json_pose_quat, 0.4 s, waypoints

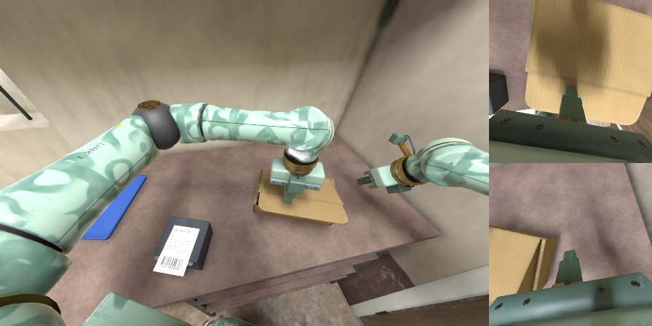R 565 -244 990, 47 23 -86, 48 -88 3, 0. L 426 -23 1008, -1 -1 -100, 7 -100 1, 0. Base. Head 15 43. Camera 147 22 1378, 70 20 -68, 27 -96 0
{"right": {"position": [0.565, -0.244, 0.990], "rotation": [0.052, -0.932, -0.244, -0.263], "gripper": 0.000}, "left": {"position": [0.426, -0.023, 1.008], "rotation": [0.004, 0.999, 0.037, -0.006], "gripper": 0.000}, "base": [0.000, 0.000, 0.000], "head": [0.270, 0.751]}

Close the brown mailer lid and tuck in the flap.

{"right": {"position": [0.606, -0.201, 0.980], "rotation": [0.079, -0.878, -0.415, -0.224]}, "left": {"position": [0.412, -0.024, 0.954], "rotation": [0.005, 0.999, 0.037, -0.007]}}
